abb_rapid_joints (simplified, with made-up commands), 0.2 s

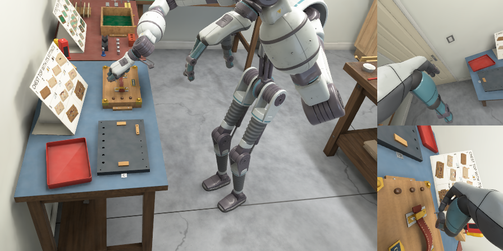R joints 60 62 -75 113 15 -68 42, 652 -368 905, 15 -51 -85, 97 25 2, 0, tips 24 46 133, 28 68 136, 9 56 78. L joints 78 55 -22 103 64 -109 25, 646 427 1415, 0 0 -100, -100 0 0, 119, tips 21 14 152, 30 -130 154, 6 -130 154. Torso joints 555. Base. Camera 1180 1110 1906, -45 -63 -64, -86 51 10
T_ROB_R: MoveAbsJ [60.0,61.8,-75.2,112.8,15.2,-68.2,41.6], v10, fine, tool0;
T_ROB_R: g_MoveTo 0.0;
T_ROB_R: Set_thumb [24.0,45.7,133.2];
T_ROB_R: Set_index [28.1,67.6,135.6];
T_ROB_R: Set_middle [8.9,56.2,78.2];
T_ROB_L: MoveAbsJ [78.5,55.3,-22.0,103.4,63.6,-109.1,24.8], v10, fine, tool0;
T_ROB_L: g_MoveTo 119.0;
T_ROB_L: Set_thumb [21.4,13.5,151.9];
T_ROB_L: Set_index [29.9,-129.6,153.6];
T_ROB_L: Set_middle [5.8,-130.1,154.5];
Set_torso [555.0];
Set_base [0.0,0.0,0.0];

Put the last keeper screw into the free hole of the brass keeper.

T_ROB_R: MoveAbsJ [59.6,58.4,-77.6,112.8,7.4,-75.6,39.6], v80, fine, tool0;
T_ROB_R: Set_thumb [25.2,51.4,130.4];
T_ROB_R: Set_index [28.8,62.7,133.1];
T_ROB_R: Set_middle [8.9,55.6,78.8];
